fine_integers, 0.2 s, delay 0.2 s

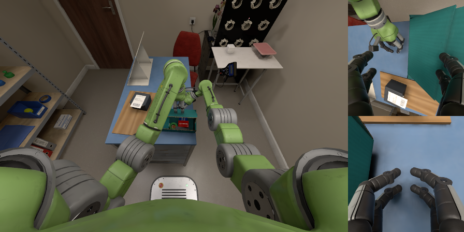R 655 -28 870, 4 67 -74, 100 -6 0, 16, tips 18 -16 147, 18 16 147, -18 16 146, -18 -16 147. L 532 -33 1070, 31 -12 -94, -95 6 -32, 120, tips 19 68 146, 18 -68 146, -18 -68 147, -18 70 147. Base. Head 0 57. Camera 105 -1 1572, 54 0 -84, 0 -100 0
65518,-2808,87015,-18533,-17444,-7153,1609,1808,-1638,14671,1842,1572,14677,-1842,1588,14638,-1842,-1596,14677,53212,-3317,107016,-20062,21688,-4538,12005,1861,6823,14648,1842,-6782,14614,-1842,-6777,14661,-1842,6958,14685,0,0,0,16,9984

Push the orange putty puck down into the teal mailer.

65493,-2798,87028,-18530,-17432,-7138,1628,1809,-1636,14675,1842,1650,14610,-1842,1558,14637,-1842,-1573,14609,55362,-3385,106874,-20023,21655,-4603,11985,1861,6814,14652,1842,-6777,14621,-1842,-6835,14583,-1842,7004,14599,-6,8,2,12,9984
